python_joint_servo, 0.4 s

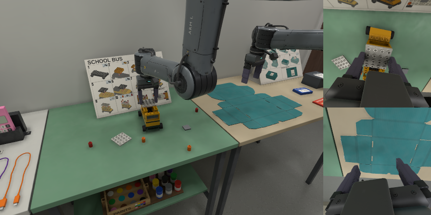R joints -42 9 -9 133 59 -91 -47, 170 -290 966, 0 0 -100, 0 -100 0, 94. L joints -4 0 -4 94 -34 -90 16, 394 177 894, 0 0 -100, -38 -93 0, 62. Torso joints 631. Base. Camera -282 600 1332, 69 -51 -51, -60 -80 0
right.servo_j([-0.728, 0.148, -0.149, 2.318, 1.030, -1.584, -0.821])
right.gripper.move(0.094)
left.servo_j([-0.061, 0.003, -0.069, 1.634, -0.602, -1.573, 0.281])
left.gripper.move(0.062)
torso.move(0.631)
base.move(0.000, 0.000, 0.000)

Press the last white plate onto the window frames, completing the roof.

left.servo_j([-0.085, -0.049, 0.041, 1.711, -0.692, -1.639, 0.145])
